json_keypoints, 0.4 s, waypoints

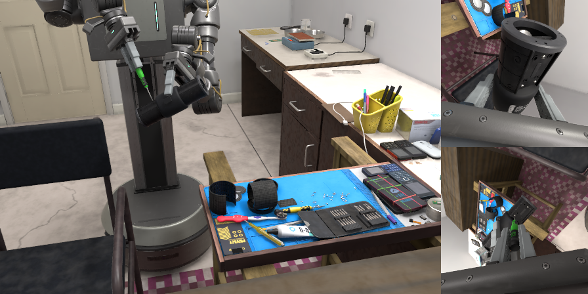R 515 -2 320, 48 30 -83, -64 -52 -56, 16. L 571 99 234, 72 -24 -65, 50 -46 73, 69. Camera 1620 47 611, -88 15 -46, 18 98 -3
{"right": {"points": [457.6, -37.3, 419.0, 526.6, 7.7, 329.9, 503.8, -11.0, 310.0]}, "left": {"points": [484.6, 127.8, 311.4, 593.7, 78.0, 266.5, 549.1, 119.1, 201.1]}}

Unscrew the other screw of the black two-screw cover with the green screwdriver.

{"right": {"points": [457.7, -38.3, 417.6, 514.9, 9.3, 322.9, 517.2, -9.7, 316.9]}, "left": {"points": [483.2, 128.3, 313.0, 587.4, 81.9, 261.7, 552.4, 114.1, 209.8]}}
